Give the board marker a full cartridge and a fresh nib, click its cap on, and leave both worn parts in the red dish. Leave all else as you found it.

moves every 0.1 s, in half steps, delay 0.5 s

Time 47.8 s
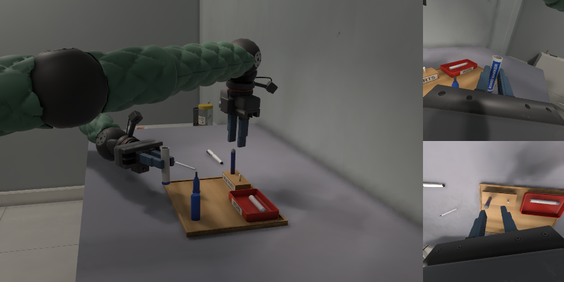C514 R515571516497600506559506420032e443518408 L475573480571500429429500429018e356538611

R497510499501500497493
R500524496
R500530496
R499528498
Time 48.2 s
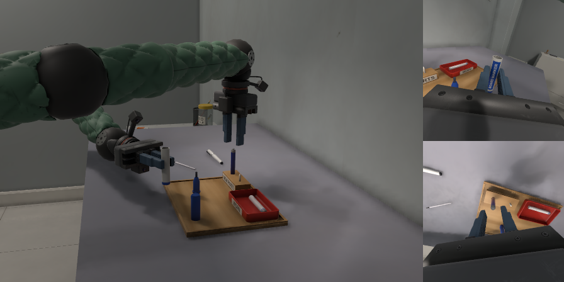C514 R514572519499600500570500429032e441517414 L475573479571500429429500429018e357537610

R497518499
R497506497
R497498497
hold
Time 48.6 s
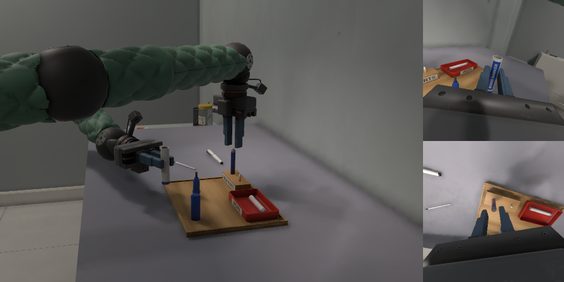C514 R514574519500600500570500429025e442519413 L475573480571500429429500429018e356538611

R497496499502498499484
hold
R498496496500500500500
hold
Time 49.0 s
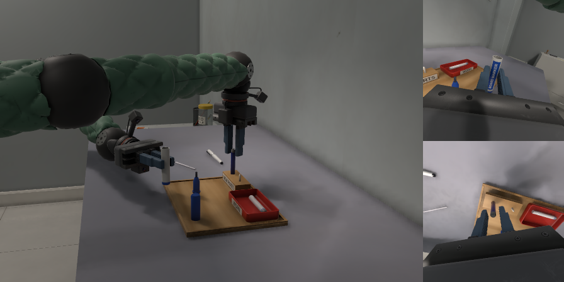C514 R514579519500600500570500429025e442521413 L475573480571500429429500429018e356538610

hold
hold
R497496499500500500497
R497490499
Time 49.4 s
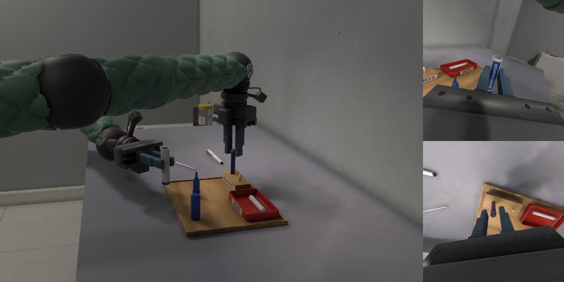C514 R514579519500600501571500430024e442521413 L475573480571500429429500429018e356538610

R497462497
R494432492
R474424474e497464484
R451434456e505466450
R443436442
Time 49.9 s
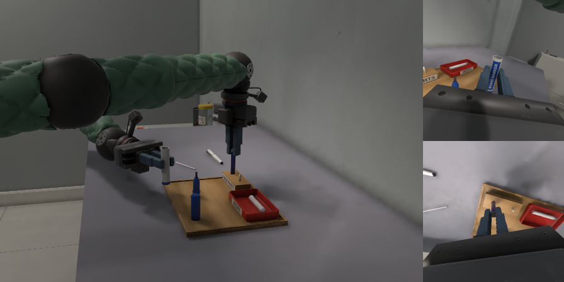C514 R514579519500600500571500429011e442521413 L475573480571500429429500429018e356538610

R441438442498500501500
R442440444
R440442445
R437448442
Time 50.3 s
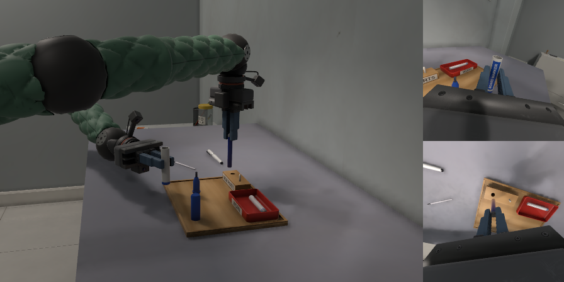C514 R510567516501600500571500429011e442514410 L475573480571500429429500429018e357538610

R434454436
R434460435499502503500
R432464435
R431474438498500501500
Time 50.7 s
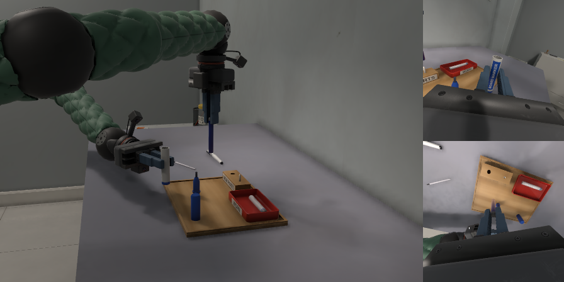C514 R498554504501600499571499429011e442505392 L475573480571500429429500429018e356538610

R436482440e491494443
R460494461e496500469
R485506485499500503500
hold
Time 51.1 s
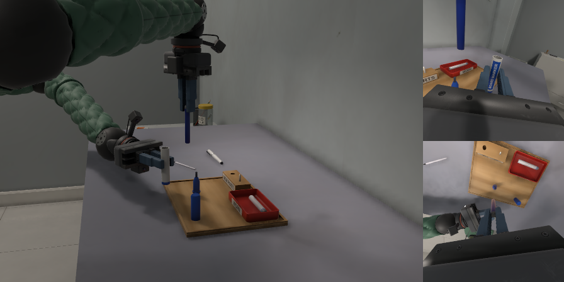C514 R484545491501600499570499429011e441500375 L475573480571500429429500429018e356538611

hold
hold
hold
hold
